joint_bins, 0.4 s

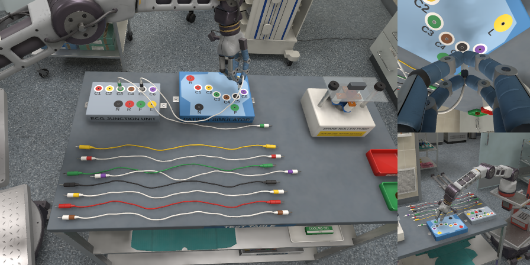R joints -4 65 36 -21 72 -17, 1094 -26 119, 16 -33 -93, 89 45 -1, 0, tips 18 -5 147, 18 5 148, -18 9 147, -18 -7 147. Torso joints 417. Base. Camera 705 -570 767, 25 49 -84, 93 -35 8

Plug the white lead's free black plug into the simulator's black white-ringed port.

129 131 123 133 133 124 0 128 128 128 128 128 128 128 128 128 128 128 128 128 128 128 128
